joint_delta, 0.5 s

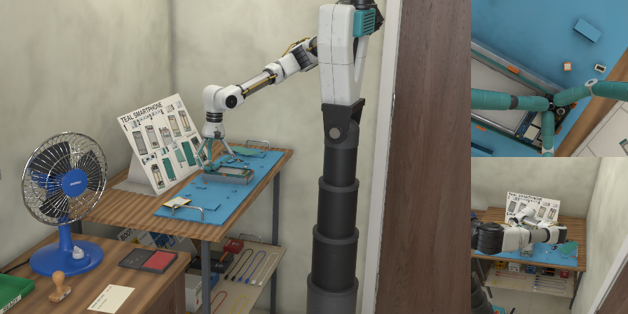R joints 57 40 -91 97 62 -67 53, 531 -155 25, 2 8 -100, 99 15 4, 9, tips 0 -7 165, 12 5 168, -11 4 168. Torso joints 547. Base. Camera -507 1681 809, 43 -84 -32, -89 -46 1

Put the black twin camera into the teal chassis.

R495502499500490510499491t500502500i490498495m510496494 B500500500
